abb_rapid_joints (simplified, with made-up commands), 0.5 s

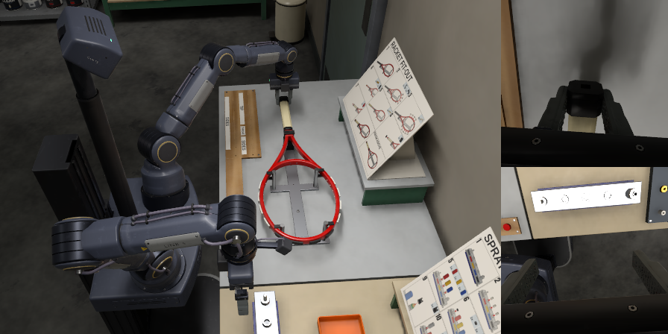R joints -46 -14 -43 88 -30 103 -3, 307 -386 345, 0 0 -100, 0 -100 0, 110. L joints 34 45 -7 50 -11 72 54, 503 582 71, 0 0 -100, 100 -1 0, 37. Torso joints 521. Base. Camera 322 -901 1231, 2 70 -72, 100 -5 -3
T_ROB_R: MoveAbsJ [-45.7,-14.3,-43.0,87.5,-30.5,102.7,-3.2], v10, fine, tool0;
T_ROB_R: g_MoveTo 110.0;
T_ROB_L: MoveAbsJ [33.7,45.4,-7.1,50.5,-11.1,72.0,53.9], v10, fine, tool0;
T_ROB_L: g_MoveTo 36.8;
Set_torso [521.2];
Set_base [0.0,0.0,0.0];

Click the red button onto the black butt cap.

T_ROB_R: MoveAbsJ [-45.7,-14.3,-43.0,87.6,-30.5,102.7,-3.1], v10, fine, tool0;
T_ROB_L: MoveAbsJ [34.0,45.4,-6.8,47.8,-10.6,74.9,53.1], v30, fine, tool0;
T_ROB_L: g_MoveTo 47.8;
Set_base [-0.1,-0.2,0.0];
